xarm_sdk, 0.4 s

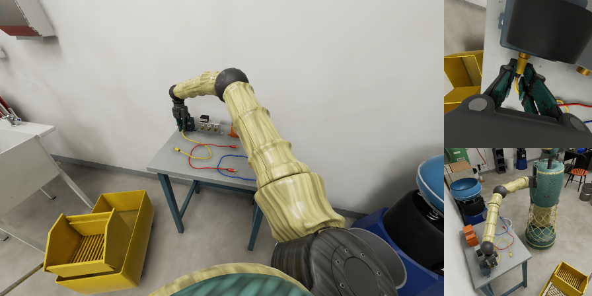R 979 -449 57, -1 0 -100, -81 -59 1, 15. Base. Head -40 39. Camera 113 -53 629, 60 -50 -63, -64 -77 0
arm.set_servo_cartesian([979.0, -449.5, 57.4, 179.6, 0.2, -54.1])
arm.set_gripper_position(114)
base.move(0.0, 0.0, 0.0)
head.move(-39.9, 39.0)

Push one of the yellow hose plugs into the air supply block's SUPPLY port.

arm.set_servo_cartesian([986.5, -458.8, 57.6, 180.1, -0.9, -54.0])
arm.set_gripper_position(0)
base.move(0.3, 0.0, 0.0)
